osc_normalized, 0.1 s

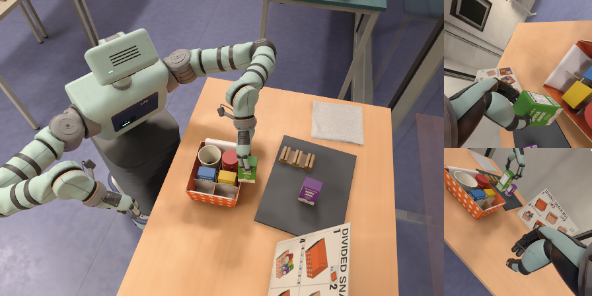R 500 -221 192, 0 0 -100, 77 64 0, 14, tips 13 26 104, 17 53 105, 4 53 105. L 596 139 203, 20 18 -96, -66 75 0, 32, tips 13 -17 104, 18 -61 105, 3 -61 105. Base. Camera 957 -244 1023, -45 35 -82, 64 77 -2

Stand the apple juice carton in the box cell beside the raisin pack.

[-0.001, -0.002, 0.000, 0.000, 0.000, 0.000, 0.65, 0.000, 0.000, 0.000, 0.000, 0.000, 0.000, 0.000, 0.000, 0.000, -0.043, -0.109, -0.005, -0.005, -0.002, -0.026, 0.58, 0.000, 0.000, 0.000, 0.000, 0.000, 0.000, 0.000, 0.000, 0.000, 0.000, 0.000, 0.000]
